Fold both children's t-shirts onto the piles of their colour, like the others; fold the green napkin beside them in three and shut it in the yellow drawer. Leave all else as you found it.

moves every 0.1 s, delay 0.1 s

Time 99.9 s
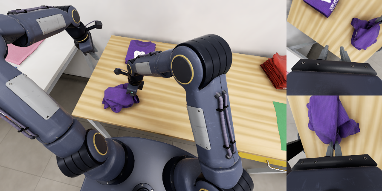C560 R486663347484599504522500598005e531553297 L442631384516597521529516406039e420545299 E512560

R503467501501500502500 L501499499500502497500
R503467501500500502500 L501499498500502497500
R505467501500500503500 L501499498500502497500
R506468501501500504500 L502498498500502496500
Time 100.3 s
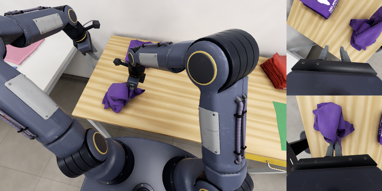C560 R487649348480598505522500598005e537547292 L442631384521596520527514405039e419546299 E512560

R509469502502501506500 L504498497500502495500
R512469503502502507500 L504498496500503494500
R514469503502502508500 L505498496500504493500
R514470503502502508500 L505497497500503493500
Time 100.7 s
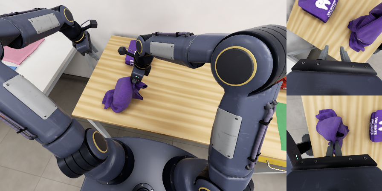C560 R493634350470595508525499597005e547542288 L443630383531593519523512403039e417547299 E512560

R513470503502502508500 L506497497500503493500
R514469503502501508500 L506497496500504492500
R515470503502501508500e519493488 L506498495500504492500
R514470503502502508500 L506498496500503493500
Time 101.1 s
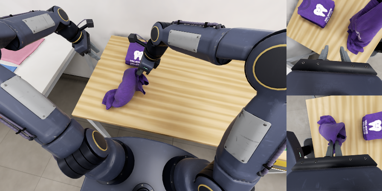C560 R497623351460591511526499596005e557538282 L445630382541590517520509402039e414548299 E512560

R514469503502502508500 L505497496500503493500
R514470503502502508500 L505497496501504493500
R515469503502502508500 L506497496501504493500
R515471503502502508500 L506497496500503493500e491507501
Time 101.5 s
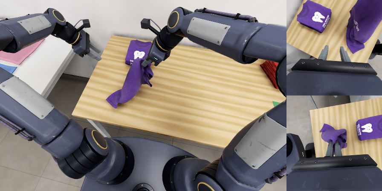C560 R503610353450585515529500596005e565536276 L447629381551585515516508402039e412550299 E512560

R516471504503502509500 L506496495499504492500
R518471504503502510500 L507496495499504491500
R520473504504502511500 L509495495499505491500
R522474504504502512500 L510494494499505490500
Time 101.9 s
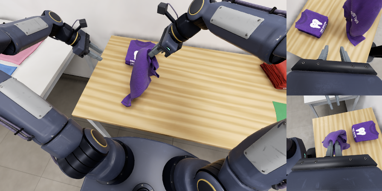C560 R511599355440577521532500595005e572535271 L450628379562578510511505401039e408553300 E512560

R522474504504502512500 L510494494499505490500
R522474504504503512500 L510494494499505490500
R522474505505503512500 L510494495499506490500
R522475504505503512500 L510494494498506490500
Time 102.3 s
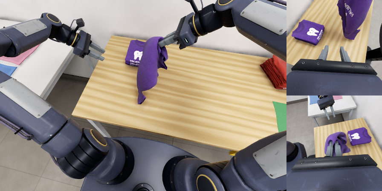C560 R520588358428564528536500593005e579535266 L454625377573568504503502400039e405557302 E512560

R520477504504502511500 L509495494498505491500
R517480503503502509500 L508495495499504492500
R513485502503501507500 L505496496500503494500
R510489501502501505500 L504497497500502495500
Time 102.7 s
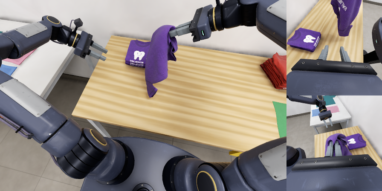C560 R527579360421551533538500592005e582536263 L457624376581558497497500400039e403561304 E512560

R506494500501501503500
R502497499
hold
hold
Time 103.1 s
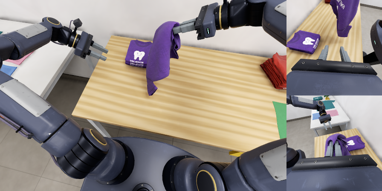C560 R528578360420550533539500592005e583536263 L457623376582557497496500400039e402562304 E512560

hold
hold
hold
hold
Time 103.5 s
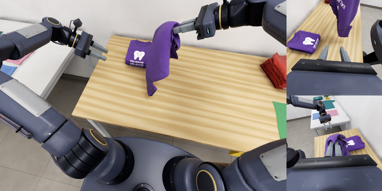C560 R528578360420550533539500592005e583536263 L457623376582557497496500400039e402562304 E512560

hold
hold
hold
hold
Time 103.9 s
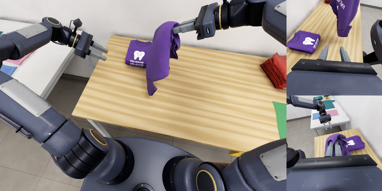C560 R528578360420550533539500592005e583536263 L457623376582557497496500400039e402562304 E512560

hold
hold
hold
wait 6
R498504499 L501500499500499501500
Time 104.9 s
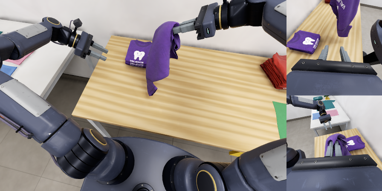C560 R528578360420550533539500592005e583536263 L457623376582557497496500400039e402562304 E512560

R494509500 L501500500499498503500
R490514501500500499500 L501501500499496504500
R488517501 L501502501500495505500
R487519501500500499500 L501502501500494506500
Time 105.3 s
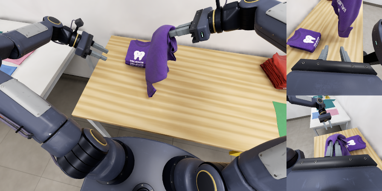C560 R524584361420551533538500592005e582536265 L458624376579561500501499400039e404559303 E512560

R487519501500500499500 L501501502500494506500
R488520501500500499500 L501502501500494506500
R489520501499500499500 L501502501500494506500
R494518500 L502502501500495506500
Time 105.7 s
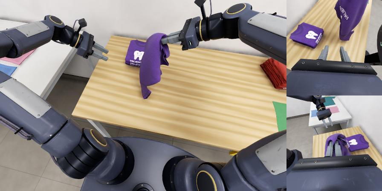C560 R519593362421552532538500592005e581538270 L458625377573568507510499401039e406555301 E512560

R500518499500501499500 L502501501499495505500
R507518497500501498500 L502501500499495504500
R512517495 L502501500499496503500
R516517494500500499500 L503501499499496503500
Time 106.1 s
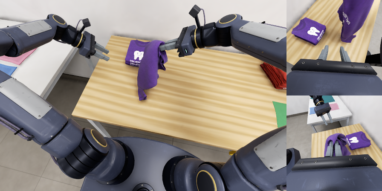C560 R521602361422554533539500592005e582538271 L458626378567573511518499402039e409553300 E512560

R517517494500500499500 L503502499499496503500
R518516494499500499500 L503501499499496503500
R518516494499500499500e502501502 L503501500500496503500
R518517494 L503501500500496503500
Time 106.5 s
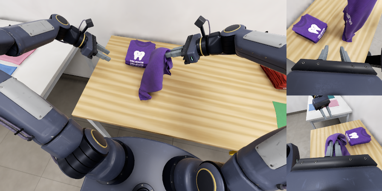C560 R528608359423555532538500592005e584539271 L459627378564576514523498403039e410551299 E512560

R516517494500500498500 L503501499499496503500
R517517494 L503501499499496503500
R518517494499500499500 L502501500499496504500
R518517494499500499500 L502502499499496503500
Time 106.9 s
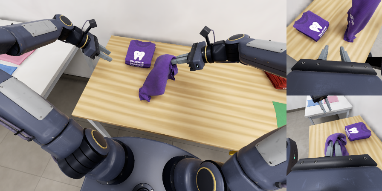C560 R535616357424557531538500592005e586540272 L460628378559579516529498404039e412549299 E512560

R518517494 L503501499499496503500
R518517494500500499500 L503501499499496503500
R517517494500500498500 L503501500499496503500
R517517494 L502502500499495503500
